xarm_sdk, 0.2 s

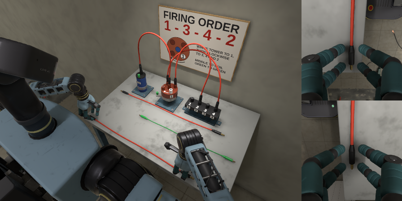R 309 -282 43, 0 2 -100, 100 0 0, 20, tips 18 -18 132, 19 18 131, -19 18 131, -19 -18 131. L 310 265 41, 0 -3 -100, -100 0 0, 21, tips 18 19 131, 19 -18 131, -19 -19 131, -19 18 131. Base. Camera -7 -402 799, 54 44 -72, 57 -82 -7
right.set_servo_cartesian([309.0, -282.3, 42.7, -179.9, -1.4, 90.2])
right.set_gripper_position(155)
right.move_thumb(18.5, -18.3, 131.8)
right.move_index(18.6, 18.3, 131.4)
right.move_middle(-18.6, 17.9, 131.3)
right.move_ring(-18.6, -18.4, 131.3)
left.set_servo_cartesian([309.7, 264.8, 41.3, -180.0, -1.5, -90.1])
left.set_gripper_position(157)
left.move_thumb(18.5, 18.6, 131.0)
left.move_index(18.6, -18.2, 131.4)
left.move_middle(-18.6, -18.6, 131.1)
left.move_ring(-18.6, 18.0, 131.3)
base.move(0.0, 0.0, 0.0)

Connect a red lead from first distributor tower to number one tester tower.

right.set_servo_cartesian([308.9, -281.8, 27.6, -179.9, -1.4, 89.7])
right.set_gripper_position(159)
right.move_thumb(18.4, -17.8, 131.1)
right.move_index(18.6, 18.5, 131.3)
right.move_middle(-18.6, 17.4, 130.8)
right.move_ring(-18.6, -18.3, 131.3)
left.set_servo_cartesian([309.2, 265.2, 26.8, -180.0, -1.7, -90.2])
left.set_gripper_position(160)
left.move_thumb(18.5, 18.8, 131.0)
left.move_index(18.6, -18.4, 131.3)
left.move_middle(-18.6, -18.1, 131.2)
left.move_ring(-18.6, 18.0, 131.0)
base.move(-0.1, 0.0, 0.0)
